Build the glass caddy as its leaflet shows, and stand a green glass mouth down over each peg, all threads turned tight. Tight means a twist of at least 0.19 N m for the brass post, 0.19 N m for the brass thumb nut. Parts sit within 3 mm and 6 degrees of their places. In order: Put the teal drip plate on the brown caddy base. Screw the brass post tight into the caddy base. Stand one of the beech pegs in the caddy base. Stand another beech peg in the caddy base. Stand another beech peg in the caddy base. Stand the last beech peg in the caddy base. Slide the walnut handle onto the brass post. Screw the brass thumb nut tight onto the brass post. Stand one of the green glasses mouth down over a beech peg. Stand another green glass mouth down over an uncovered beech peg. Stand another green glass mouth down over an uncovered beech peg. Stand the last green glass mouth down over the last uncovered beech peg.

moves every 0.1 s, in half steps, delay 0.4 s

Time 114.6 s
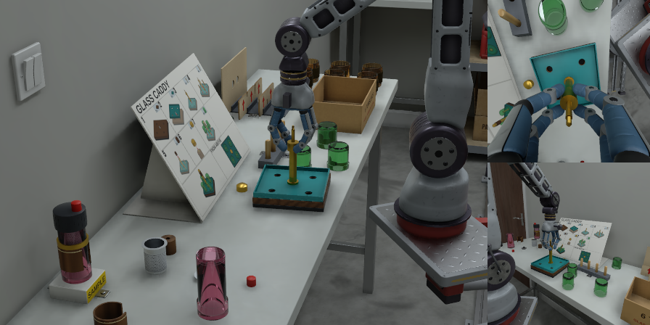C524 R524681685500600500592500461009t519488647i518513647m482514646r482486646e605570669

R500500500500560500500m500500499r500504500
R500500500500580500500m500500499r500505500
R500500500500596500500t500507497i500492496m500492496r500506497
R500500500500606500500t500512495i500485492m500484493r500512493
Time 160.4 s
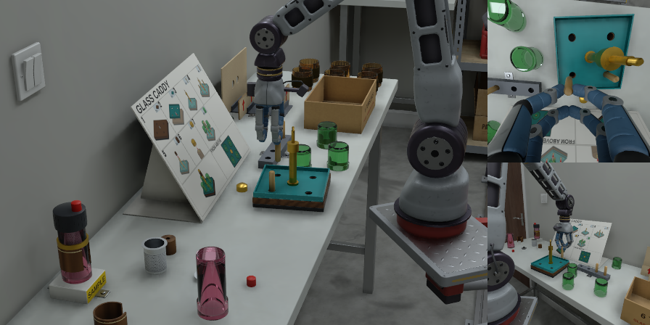C524 R512684700500600501479501402007t519488645i518512645m482505643r482495643e589571674

R500500500
hold
R500502500
R498506502
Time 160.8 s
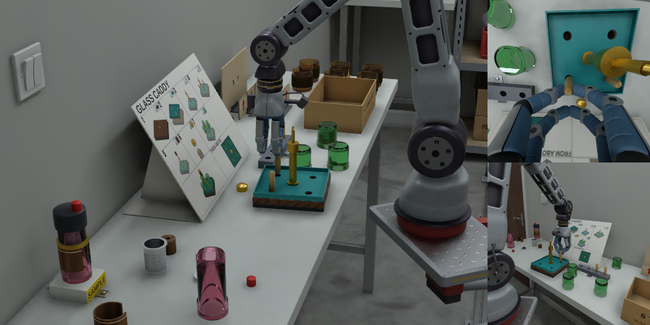C524 R512690698500600500479500402007t519488645i518512645m482505643r482495643e586572675

R499508504
R500510502
R500510500
R500510500
R500510500
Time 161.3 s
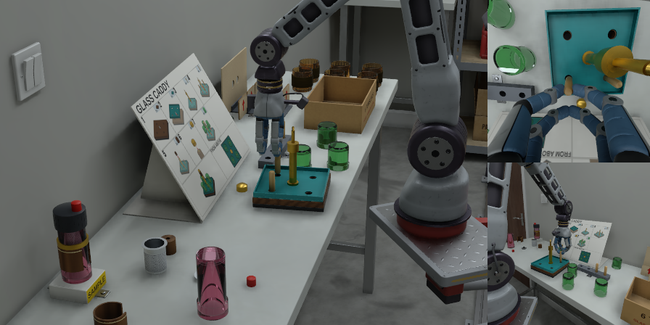C524 R512691698500600500480500402007t519488645i518512645m482505643r482495643e585572675

R500510500
R500510500
R500510500
R500510500
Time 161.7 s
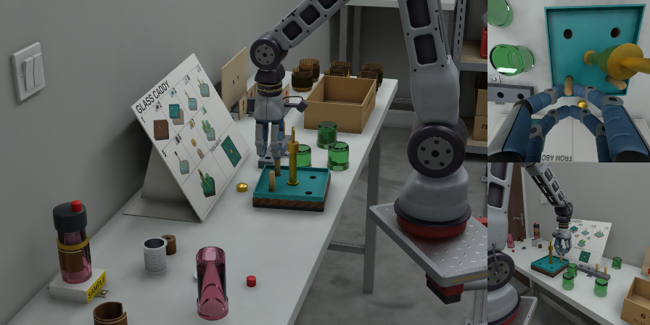C524 R512693699500600500480500402007t519488645i518512645m482505643r482495643e584572675

R502510500
R502508500
hold
hold
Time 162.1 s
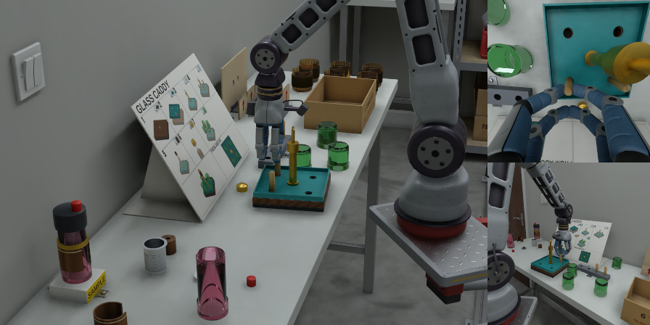C524 R512695699500600500480500402007t519488645i518512645m482505643r482495643e582573676

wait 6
Rt500514494i500480491m500484492r500516492
Rt500502499i500496499m500497499r500503499
Rt500499500i500501500m500501500r500499500
hold
Rt500500499r500500499
Rt500499500i500500499m500500499r500500499
Rt500496500i500503500m500503500r500497500
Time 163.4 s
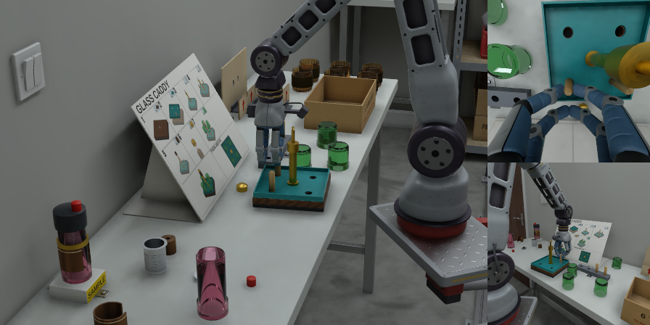C524 R512696698500600500480500402009t519487646i518513646m482506644r482494644e582573676

Rt500493501i500507501m500509502r500490502
Rt500493501i500507501m500511503r500489503
Rt500497501i500504501m500510502r500490502
Rm500506501r500494501
hold
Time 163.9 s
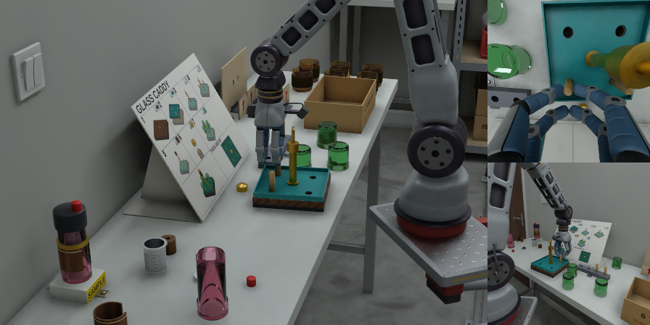C524 R512696698500600500480500402015t519484646i518515645m482509643r482491643e581573676

R500492500m500502501
R500476500
R501460504500498500500
R501454514500494500500
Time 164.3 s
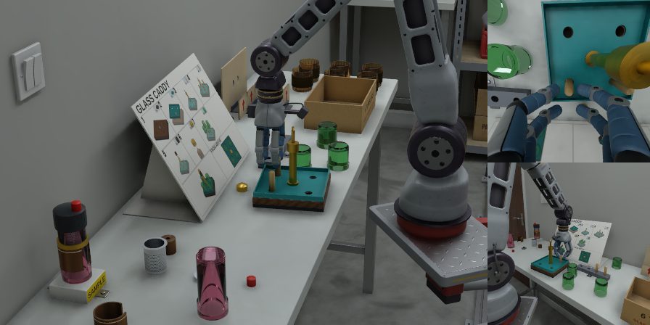C524 R512696698500600500480500402025t519479647i518521646m482519646r482480646e581573676

R502458530500490500500
R502468551500486500500
R502478571500480500500
R503490587500476500500
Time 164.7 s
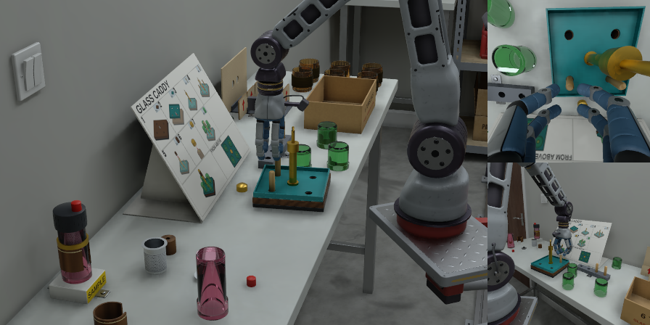C524 R512690699500600500481500402025t519479647i518521646m482521647r482480646e585572675

R507496596502472500500
R506502601502470500500
R506506599502470500500
R506508599502470500500
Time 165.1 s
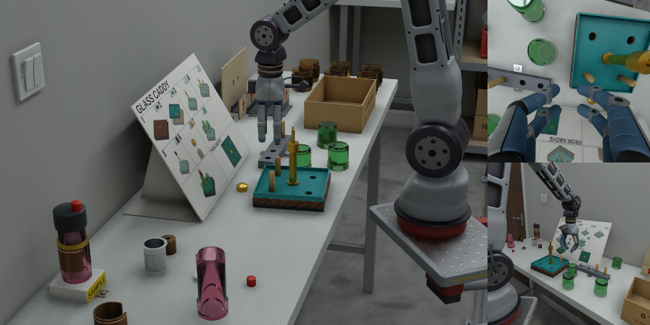C524 R513684711499600500493500400025t519479647i518521646m482521647r482480646e587572677

R504510593502474500500
R504512583500480500500
R504516562500486500500
R502524538502492500500
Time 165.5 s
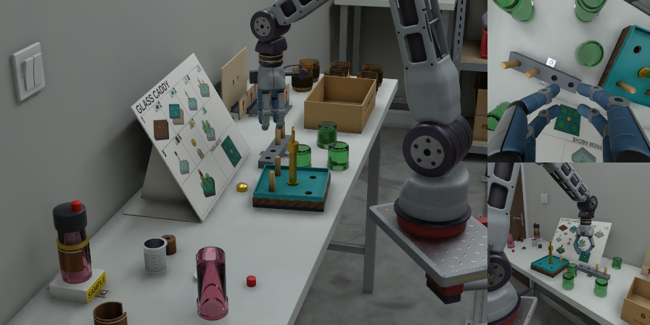C524 R514685733500600500515500401025t519479647i518521646m482521647r482480646e582574684

R499526516
R501516504
hold
hold
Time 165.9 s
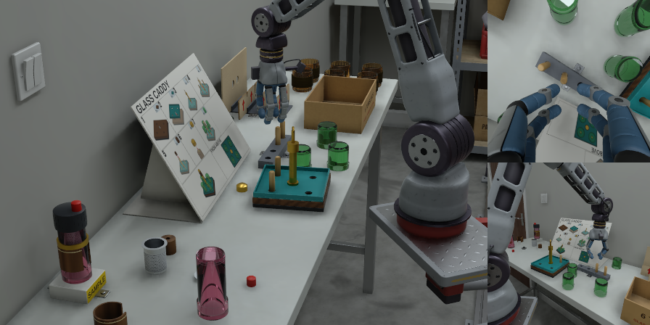C524 R515688749500600499528499404025t519479647i518521646m482521647r482480646e577577693

R498514498
R498528500
R500534500
R500530500
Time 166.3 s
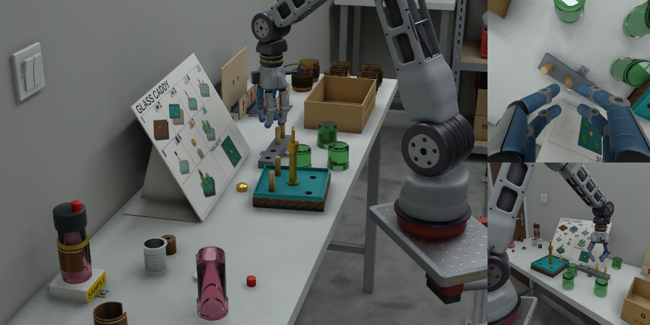C524 R515691750500600500529500404025t519479647i518521646m482521647r482480646e575578695

R500518500
R500506500
hold
hold
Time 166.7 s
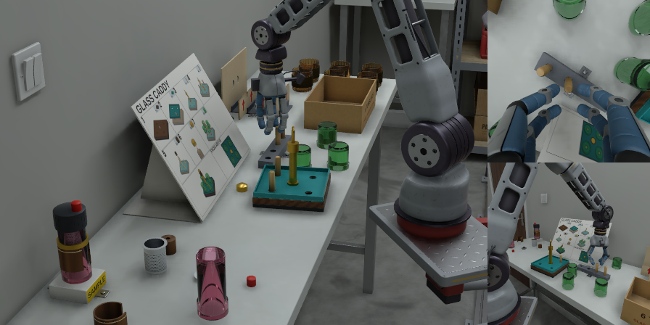C524 R515696750500600500529500404025t519479647i518521646m482521647r482480646e573579697

Rt500504500i500497500m500496500r500502501
Rt500507500i500494500m500492500r500506501
Rt500505500i500490500m500494500r500509500
Rt500505500i500495500m500494500r500506500
Rt500505500i500495500m500495500r500506500
Rt500506498i500493497m500492497r500507497
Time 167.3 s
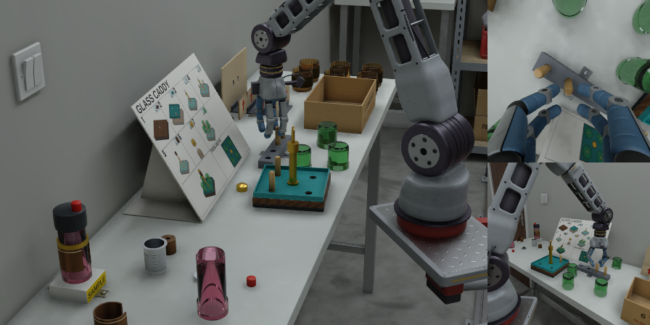C524 R515698750500600500529500404024t519480647i518520646m482520647r482480646e572579698

Rt500514492i500478489m500480489r500520489
Rt500520488i500469482m500473483r500527483
R500492500t500517491i500474486m500481489r500519489
R500476500t500519491i500471485m500479489r500521489
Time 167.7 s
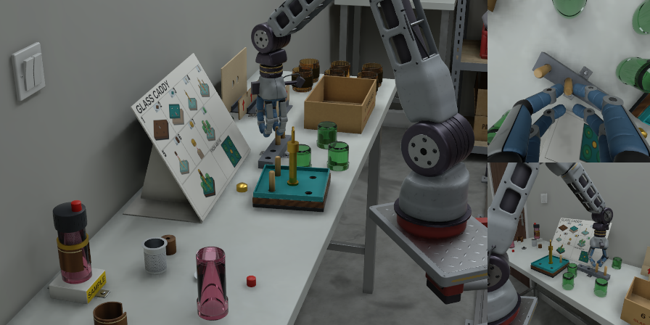C524 R515698750500600500529500404011t519487647i518514647m482513647r482488647e572579698

R504458489500504500500t500521489i500468482m500476486r500523486
R508446470500514500500r500524486
R518442447500526500500i500469482r500523486
R525444430500534500500t500521490i500470483m500477487r500523487
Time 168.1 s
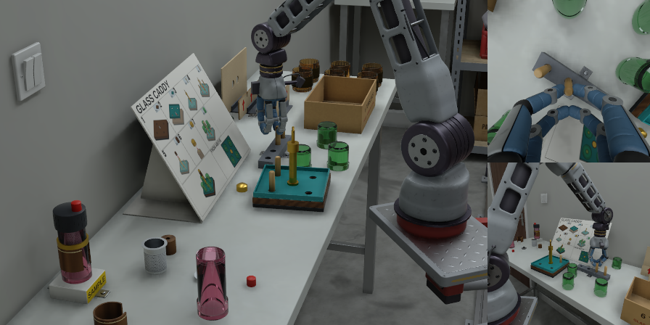C524 R515697750500600500529500404007t519489645i518512646m482505643r482495643e572579698

R526446417500542500500
R527450413498546500500
R529452411498548500500t500520490i500471484m500478487r500521487
R529454411498552498500t500519490i500472485m500479488r500520488
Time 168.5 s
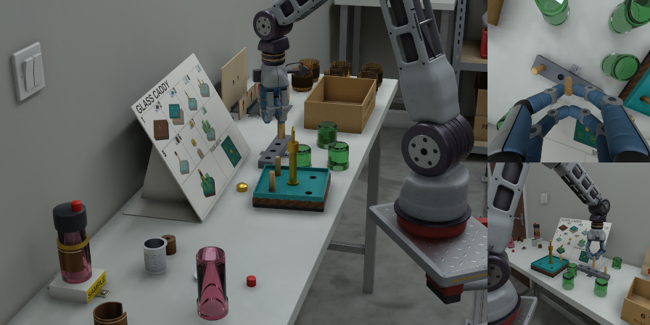C524 R517687744500600500519500402007t519488646i518512646m482505643r482495643e579575690

R529454411498554498500t500518491i500473486m500481489r500519489
R529454411498554500500i500474487r500519490
R529454411498552500500t500517492m500482490r500518490
R529454411498552498500i500475487
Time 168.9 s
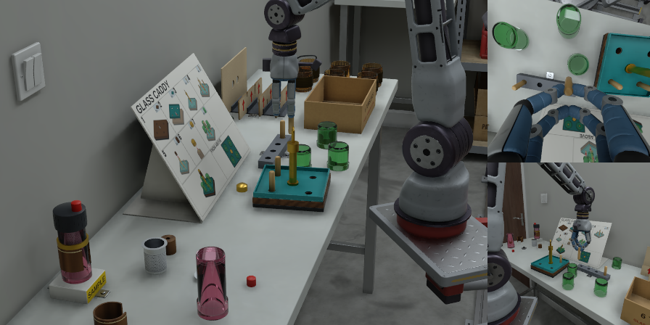C524 R523676725499600501486501401007t519488646i518512646m482505644r482495643e593571676

R527454411498550498500
R525456409498546500500
R519458413498540500500r500517490
R513462422498532498500m500483491r500517491
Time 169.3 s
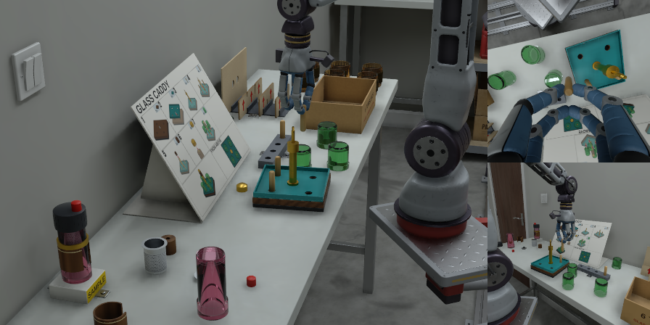C524 R529666706499600501449500414007t519488646i518512646m482505644r482495643e609570666

R500478437498522498500
R483500455498512498500
R476534472
R481572486500502500500
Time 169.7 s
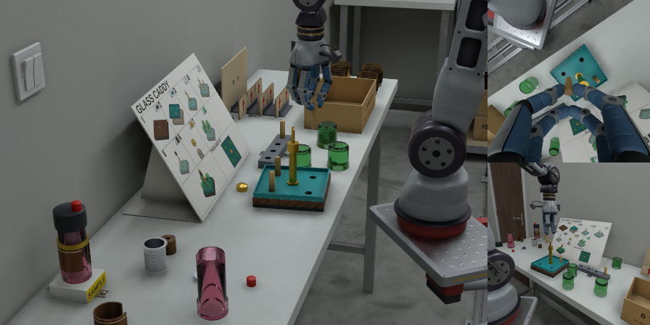C524 R534656687499600501423500436008t519488646i518512646m482505644r482495643e624572664

R488596492t499516493i500476488
R495602497
R498598500
R500588500
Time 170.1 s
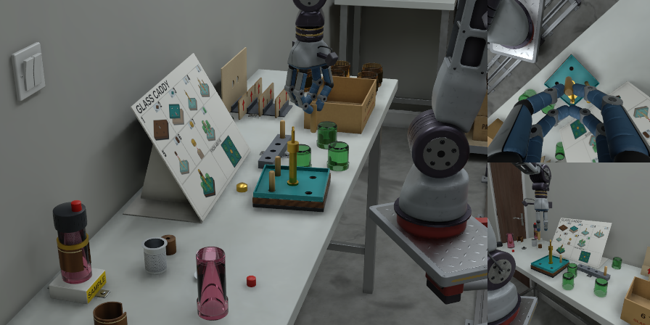C524 R532656677500600500416501445008t519488646i518512646m482505644r482495644e624572667

R500572500t500515493i500477489m500484492r500516492
R502554500m500485492r500515492
R500536500i500478489
hold
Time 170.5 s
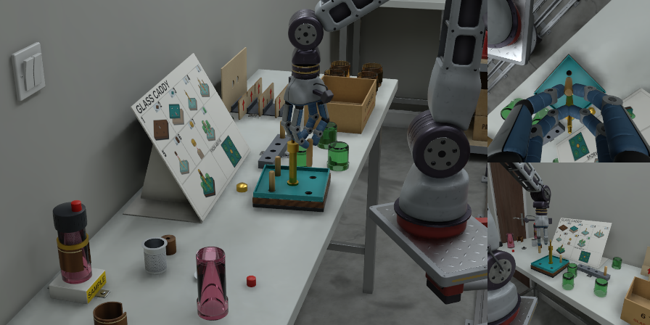C524 R530677676500600501416501445008t518488646i518512646m482505644r482495644e614570668

hold
hold
hold
R500500502
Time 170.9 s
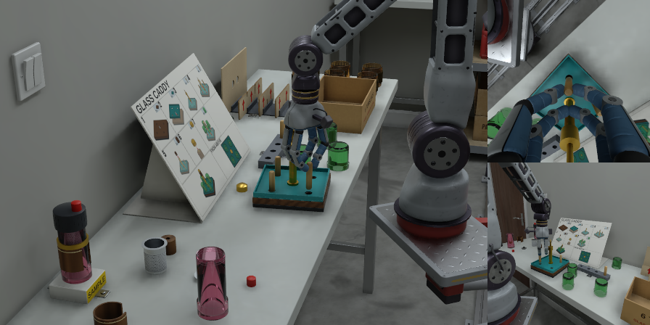C524 R530690675500600500416500445008t518488646i518512646m482505644r482495644e606570669

R500504502
R500508500
R500510500
R500510500
R500510500
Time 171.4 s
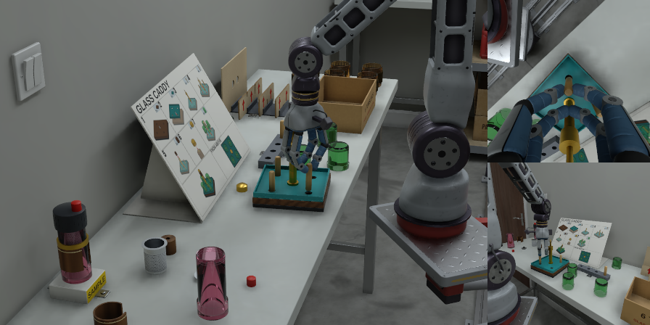C524 R530690676500600500416500445008t518488646i518512646m482505644r482495644e606570669

R500510500
R500510500
R500510500
R500510500i499478490r500514493
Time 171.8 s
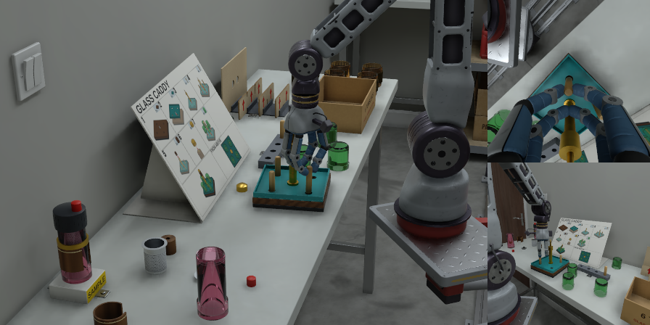C524 R530692676500600500416500445008t518488646i518512646m482505644r482495644e604570669

R500510500
R502510500
R502510500
Ri499479490m500486493
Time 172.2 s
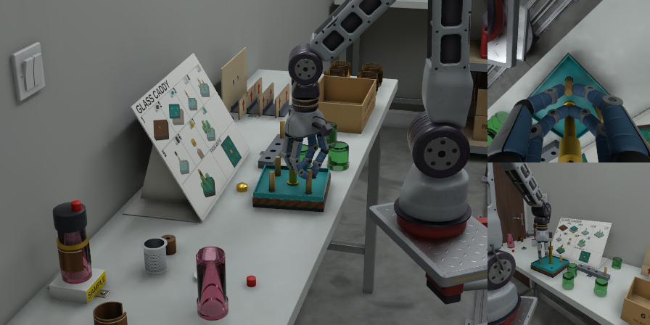C524 R530694676500600500416500445008t518488646i518512646m482505644r482495644e603570669

R500500500
Ri499479490
Ri499478490
Ri498478490
